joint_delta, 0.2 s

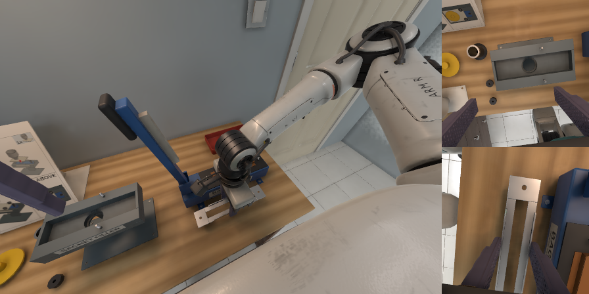R joints 105 35 -120 133 -96 66 6, 303 -131 52, 1 0 -100, 100 0 1, 48. L joints 117 61 -88 122 115 -104 65, 340 250 271, 0 0 -100, 0 -100 0, 128. Torso joints 329. Base. Head -24 47. Camera 143 -32 518, 62 -28 -73, -41 -91 0

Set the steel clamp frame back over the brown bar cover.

R553527544509586539460490 L500500500500500500501500 B500500500 E499499
